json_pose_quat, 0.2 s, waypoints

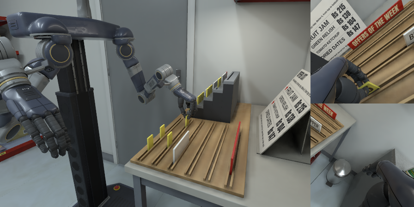R 320 -423 175, 0 0 -100, 100 0 0, 96, tips 15 -12 123, 21 106 124, 4 106 125, -13 107 122, -28 104 102. L 478 136 68, 7 0 -100, -100 1 -7, 2, tips 15 -37 124, 24 -54 126, 6 -54 125, -10 -41 63, -21 -39 57. Base. Camera 729 -638 378, -46 84 -29, 88 47 -3
{"right": {"position": [0.320, -0.423, 0.175], "rotation": [0.001, -0.707, -0.707, 0.000], "gripper": 0.096, "thumb": [0.015, -0.012, 0.123], "index": [0.021, 0.106, 0.124], "middle": [0.004, 0.106, 0.125], "ring": [-0.013, 0.107, 0.122], "little": [-0.028, 0.104, 0.102]}, "left": {"position": [0.478, 0.136, 0.068], "rotation": [0.026, -0.704, 0.710, -0.023], "gripper": 0.002, "thumb": [0.015, -0.037, 0.124], "index": [0.024, -0.054, 0.126], "middle": [0.006, -0.054, 0.125], "ring": [-0.010, -0.041, 0.063], "little": [-0.021, -0.039, 0.057]}, "base": [0.000, 0.000, 0.000]}

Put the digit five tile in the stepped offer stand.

{"right": {"position": [0.320, -0.423, 0.176], "rotation": [0.001, -0.707, -0.707, 0.001]}, "left": {"position": [0.478, 0.136, 0.086], "rotation": [0.027, -0.702, 0.711, -0.024], "gripper": 0.000, "thumb": [0.016, -0.049, 0.120], "index": [0.022, -0.048, 0.123], "middle": [0.006, -0.049, 0.123], "ring": [-0.010, -0.041, 0.060], "little": [-0.020, -0.039, 0.056]}}
